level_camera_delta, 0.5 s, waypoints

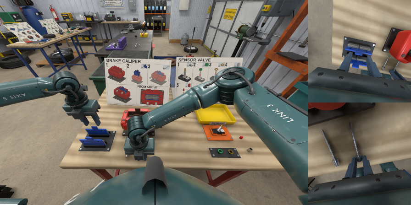R -54 497 181, 0 100 -6, 100 0 -1, 19. L -279 393 292, 0 100 -1, 100 0 -1, 42. Base. Camera 1411, 0 68 73, 100 0 0

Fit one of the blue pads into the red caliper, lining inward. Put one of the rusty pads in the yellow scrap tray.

R499487500500500500509 B500500500
